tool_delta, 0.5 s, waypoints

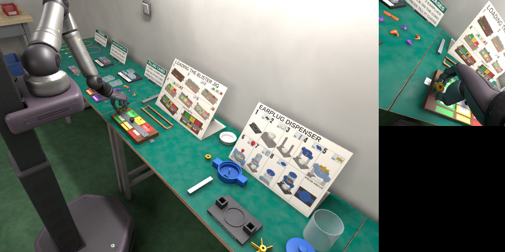R -347 829 1187, 1 100 -1, 81 0 59, 20, tips 15 28 124, 24 63 125, 6 62 125, -10 43 56, -22 42 51. Base. Camera 1683, 3 62 79, 100 -5 0

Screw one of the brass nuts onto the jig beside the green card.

R502497500501501604485t501519494i499493498m500493497r500500500l500500500 B500500499
